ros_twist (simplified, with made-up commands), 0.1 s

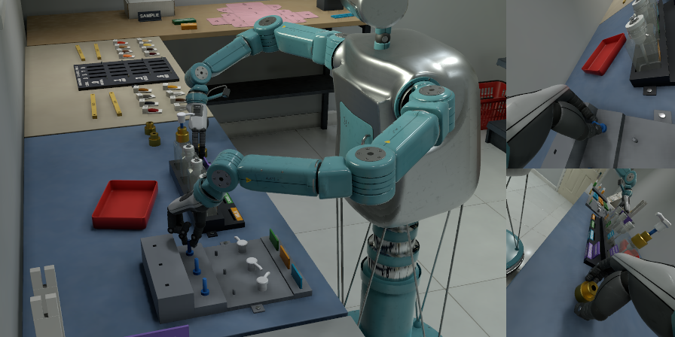R 476 -337 19, 0 0 -100, 34 94 0, 46, tips 15 17 124, 24 77 125, 7 77 125. L 629 212 60, 0 0 -100, -76 65 0, 0, tips 15 -36 125, 16 -56 126, 6 -43 74. Base. Camera 861 1461 839, -26 -86 -43, -96 29 0

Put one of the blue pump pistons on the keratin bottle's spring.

right_twist: {linear: {x: 0.000, y: 0.000, z: 0.000}, angular: {x: 0.00, y: 0.00, z: 0.00}}
right_gripper: {position: 0.046}
right_thumb: {thumb_x: 0.000, thumb_y: 0.000, thumb_z: 0.000}
right_index: {index_x: 0.000, index_y: 0.000, index_z: 0.000}
right_middle: {middle_x: 0.000, middle_y: 0.000, middle_z: 0.000}
left_twist: {linear: {x: 0.000, y: 0.000, z: 0.041}, angular: {x: 0.00, y: 0.00, z: 0.00}}
left_gripper: {position: 0.000}
left_thumb: {thumb_x: 0.004, thumb_y: -0.016, thumb_z: -0.002}
left_index: {index_x: 0.000, index_y: 0.000, index_z: 0.000}
left_middle: {middle_x: 0.000, middle_y: 0.000, middle_z: -0.010}
cmd_vel: {linear: {x: 0.000, y: 0.000}, angular: {z: 0.00}}
